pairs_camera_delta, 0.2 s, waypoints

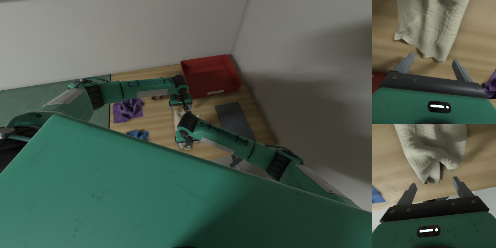R 9 100 767, 1 47 88, 99 -12 6, 92. L -31 -85 864, -1 47 88, -99 12 -7, 96. Base. Head 18 62. Camera 780, 0 -47 -88

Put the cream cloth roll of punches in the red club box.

R: position x=-4 y=+6 z=+12 rotation rx=-0.1 ry=+0.0 rz=+0.0 grip=-3 | L: position x=+0 y=+7 z=+10 rotation rx=+0.0 ry=+0.1 rz=+0.2 | head pan=-0.1 tilt=+0.0
